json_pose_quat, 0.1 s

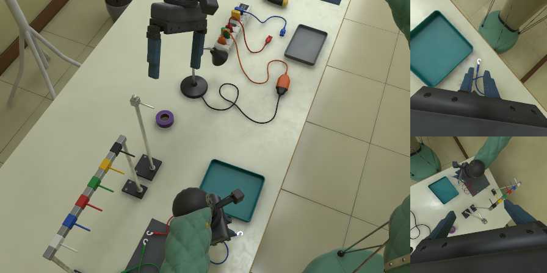R 743 -86 477, -6 55 -83, 41 78 48, 110. L 572 64 78, -36 -21 -91, -50 87 0, 22. Camera 527 398 1079, 16 -49 -86, -95 -31 0
{"right": {"position": [0.743, -0.086, 0.477], "rotation": [0.089, -0.193, -0.938, -0.274], "gripper": 0.110}, "left": {"position": [0.572, 0.064, 0.078], "rotation": [0.209, 0.252, -0.943, 0.057], "gripper": 0.022}}

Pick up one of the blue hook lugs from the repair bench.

{"left": {"position": [0.571, 0.064, 0.074]}}
